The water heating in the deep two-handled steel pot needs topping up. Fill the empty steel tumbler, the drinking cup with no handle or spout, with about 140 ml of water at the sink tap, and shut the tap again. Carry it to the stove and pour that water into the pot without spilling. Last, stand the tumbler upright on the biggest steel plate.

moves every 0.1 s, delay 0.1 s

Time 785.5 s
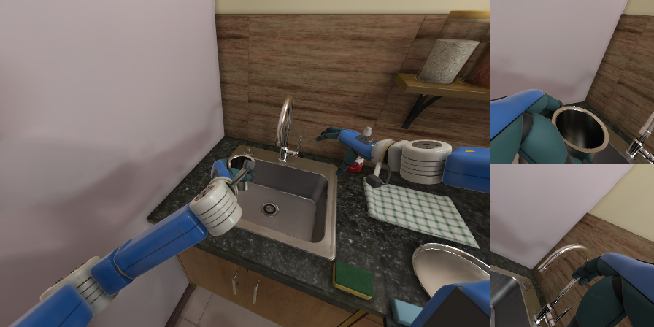C539 R566586366476584549463445575096t516487623i522606624m504607626e631533259 L500591353559550564574500432053t515488624i521420625m504419625e422609283 E491538

hold
hold
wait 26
Lt502485498i499509499m501506499
hold
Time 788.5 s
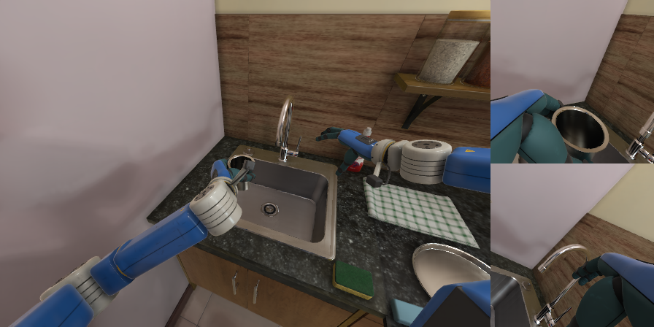C539 R566586366476584549463445575096t516487623i522606624m504607626e631533259 L500591353559550564574500432053t515488624i521420625m504419625e422609283 E491538

hold
hold
hold
hold
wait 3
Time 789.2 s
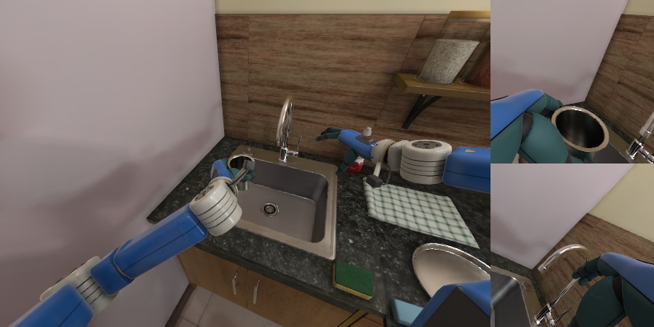C539 R566586366476584549463445575096t516487623i522606624m504607626e631533259 L500591353559550564574500432053t516488624i521420625m505419625e422609283 E491538

hold
hold
Lt500485498
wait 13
R501498500500501501500t499517502i499483502m500488500 L500500500
R501499503499502503500 L502502502500501500500
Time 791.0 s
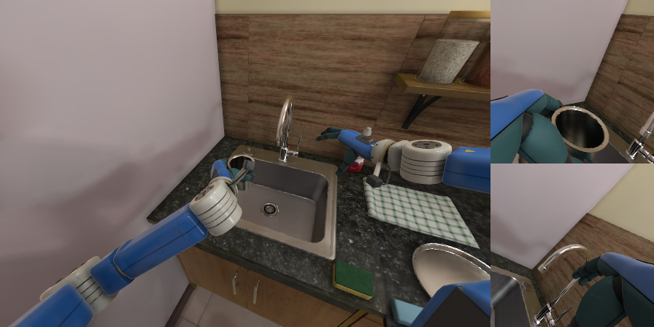C539 R566586366476584549463445575096t516487623i522606624m504607626e631533259 L500591353559550564574500432053t515488624i521420625m505419625e422609283 E491538

R502500508498504506500t500515501i500485501m500489500 L504505504500502500500
R503502513498506508500t500509500i500489500m500489500 L507508506500503500500
R506504518497509511500t500509500i500489500m500488500 L509511509500504500500
R507505521496511513500t500511500i500489500m500488500 L512513511500505500500
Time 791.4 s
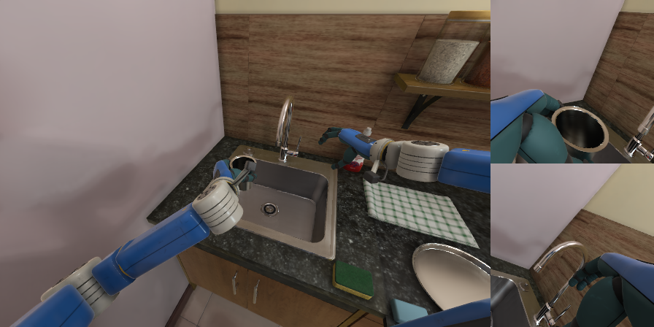C539 R567586369472583549471444578069t515505625i521587626m504592626e632538261 L502593355560550562572500431053t515488624i521420625m505419625e423610283 E491538

R507506523495511514500t500510500i500495500m500488500 L514516514500506500500
R506506524495511515500i500496500m500495500 L516519516500506500500e503499502
R506505525495512515500t500502500m500494500 L517521518501507500500e504499503
R507505525495512516500t500499500m500499500 L518522518501507499500e506499504
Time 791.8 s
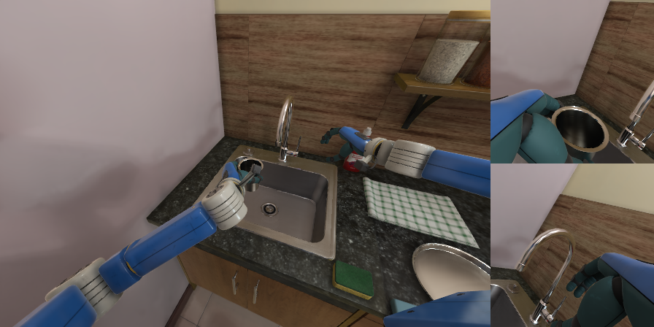C539 R569589379464580548493446584046t515517625i521577626m504578626e633550266 L508600361565550557567500425053t515488624i521420625m505419625e424610283 E491538

R507506524496512515500t500504499i500495499m500496499 L518522518500507499500
R507506524496512515500t500500499i500499500m500499500 L518521518500507500500
R506506524496512515500t500501500m500499500 L518520519500507500500
R506505525495512515500 L517518520500506500500
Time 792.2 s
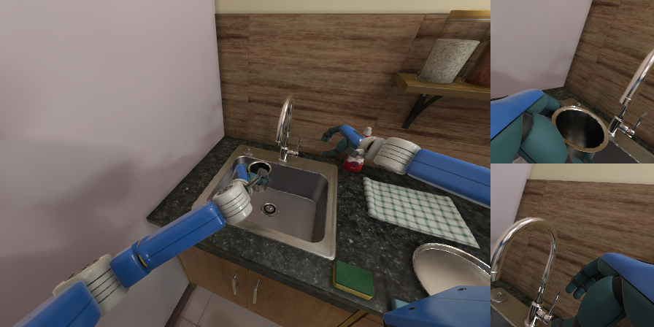C539 R572592389455575549518453587040t515519624i521573625m504575625e631561272 L516609368570550551559500419053t515488624i521420625m505419625e427610284 E491538

R506506525495512515500 L516514522500505500500
R507505525495512515500 L515512523500505500500e515491511
R507506524496512515500 L515509523e516489512
R507505524496512515500 L513507524501502500500
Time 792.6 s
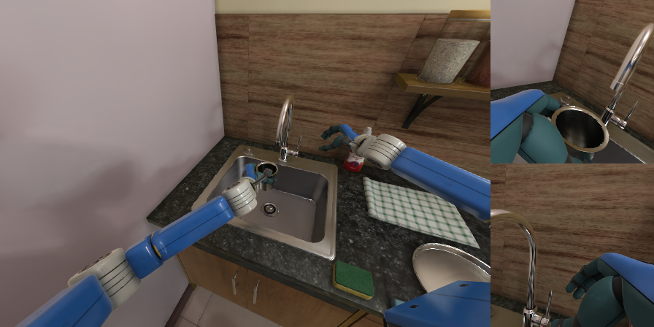C539 R574595399448568552540466585042t515518625i521575626m504575626e627571278 L523616377574550545553500415053t515488624i521420625m505419625e432608288 E491538

R506506524496512515500 L512503523501502500500t499485498
R506505524496512515500 L510501524
R505506525495512516500e481515520 L510498524
R504508525495512515500 L509499522
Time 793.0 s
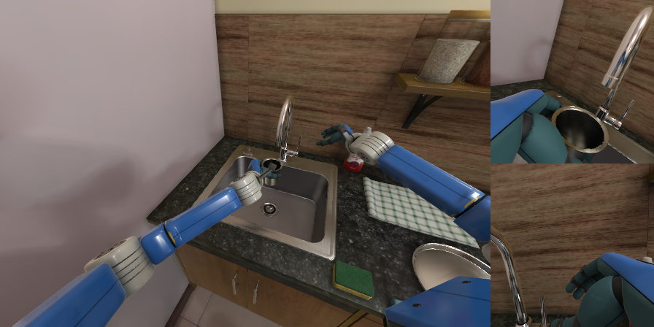C539 R577597410444560557559481579042t515518625i521575626m504575626e620580285 L528618387575550544550500413053t514488624i521420625m505418625e439603292 E491538

R498512527496510513500 L508498519
R492518528497508510500 L506498515
R486519525498505506500 L505497513
R485518518 L503498510
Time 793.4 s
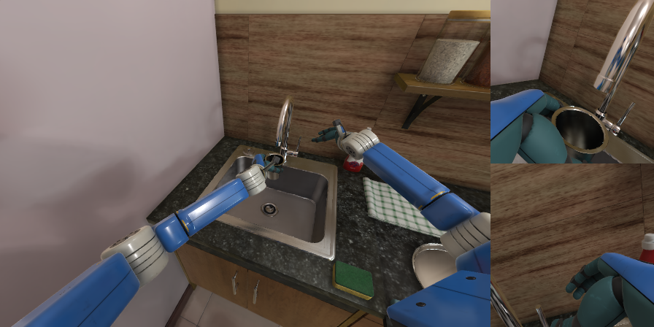C539 R577603421441553561571498570042t515518625i521575626m504575626e611586294 L532618395575550544550500413053t514488624i521420625m505418625e447599295 E491538

R487512511 L502498506t502485499
R492507506 L501498503
hold
hold
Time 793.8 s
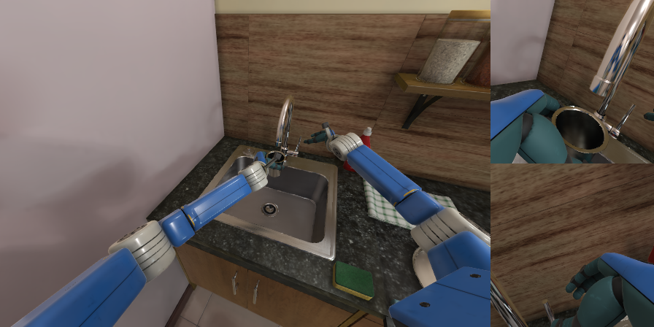C539 R572609427441553561572501569042t515518625i521575626m504575626e604589299 L533619398575550544550500414053t515488624i521420625m505419625e450597296 E491538

R499498499 L499498499
hold
hold
hold
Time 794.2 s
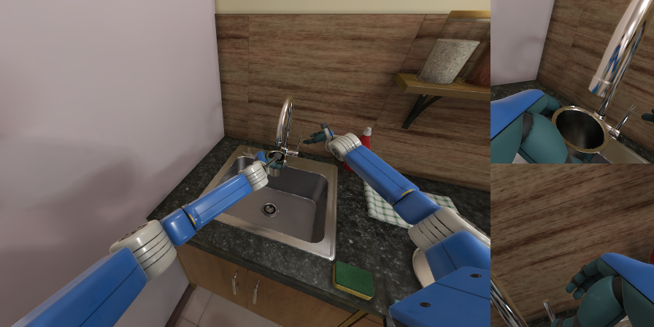C539 R572610427441552562572500569042t515518625i521575626m504575626e603589299 L533619399575550544550500414053t515488624i521420625m505419625e450597297 E491538

hold
L499498498
R498497499
L498498498
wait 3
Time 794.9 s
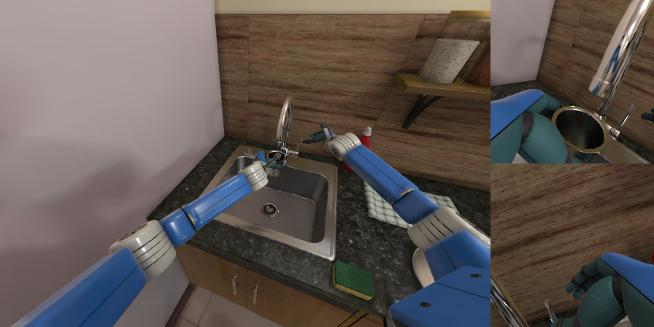C539 R572609427441553562572500569042t515518625i521575626m504575626e603589300 L533618399575550544550500414053t515488624i521420625m505419625e450597297 E491538

R498499500t500506500i500494500m500495500
R497501502
R494504506t500506500i500494500m500494500
R492506510t500503499i500497499m500498499
R489509514t500508498i500495499m500497499
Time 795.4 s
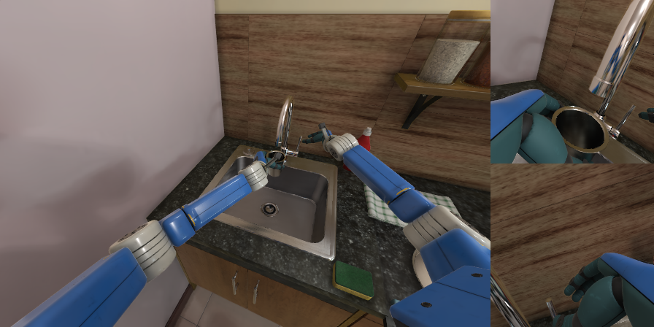C539 R571610429441552562572500569031t515523625i521569626m504570626e602590301 L533619399575550544550500414053t515488624i521420625m505419625e450597297 E491538

R487510515t500501500i501500500m500499500
R488510514i500501500
R490507512
R493504508i500501500
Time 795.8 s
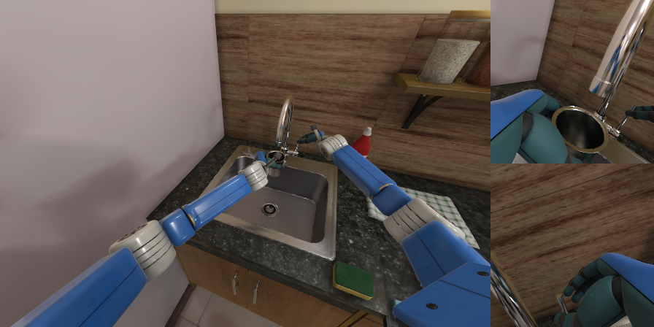C539 R566615435441553561572500569027t515526624i521567625m504568625e594590306 L533619399575550544550500414053t515488624i521420625m505419625e450597296 E491538

R495503505
hold
hold
hold
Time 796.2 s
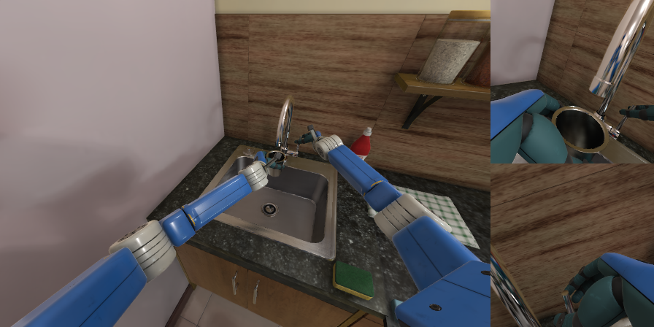C539 R565617438441553561572500569028t515526625i521568625m504568625e590590309 L533619399575550544550500414053t515488624i521420625m505419625e450597296 E491538

Rt500506500i500496500m500495500
hold
Rt500506500i500496500m500495500
Rt500505500i500496500m500495500
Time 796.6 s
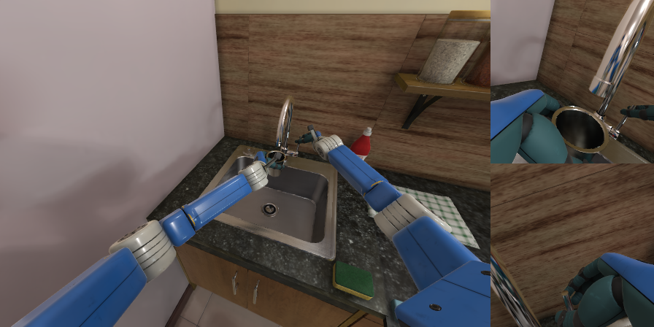C539 R565617438441552562572500569019t515530625i521565625m504564625e590590309 L533619399575550544550500414053t515488624i521420625m505419625e450597297 E491538

Rt500505500i500496500m500495500
Rt500505500i500496500m500495500
Rt500500499i500495500m500495500
R499498499i500495500m500495500
